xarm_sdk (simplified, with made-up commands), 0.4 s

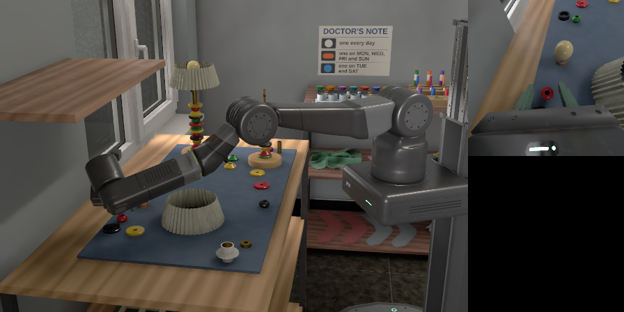R 810 -99 50, -14 -69 -71, -98 20 0, 50. Base. Camera 838 1338 699, -22 -91 -34, -97 24 -2
arm.set_servo_cartesian([810.0, -98.8, 50.1, -180.0, -44.9, -101.3])
arm.set_gripper_position(383)
base.move(0.0, 0.0, 0.0)

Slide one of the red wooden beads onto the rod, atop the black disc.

arm.set_servo_cartesian([808.9, -98.1, 24.3, -180.0, -44.9, -101.2])
base.move(-0.2, -0.1, 0.0)
